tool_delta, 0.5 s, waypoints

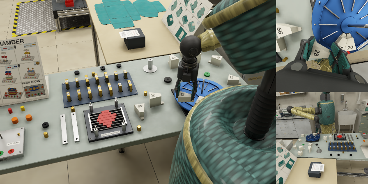R 197 796 943, 0 100 -1, 97 0 -26, 52. Base. Camera 899, -1 64 77, 100 1 0

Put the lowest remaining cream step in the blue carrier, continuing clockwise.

R526518500500500405490 B500500500
